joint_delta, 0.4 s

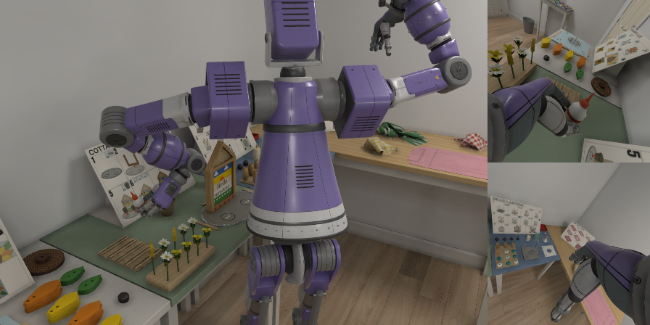R joints 136 83 -64 109 -82 112 -152, 301 -383 588, 0 0 -100, 100 0 0, 96, tips 15 -12 123, 21 106 124, 4 106 125, -13 107 122. L joints 55 77 -97 129 41 -107 -100, 174 450 118, 37 71 -60, 92 -20 33, 30, tips 16 -23 126, 21 -68 127, 3 -68 127, -10 -40 66. Torso joints 522. Base. Camera -1110 312 799, 91 -14 -39, -15 -99 0

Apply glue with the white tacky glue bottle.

L437537415363195599369485t500477495i500510498m501511496r500500500 B500500500
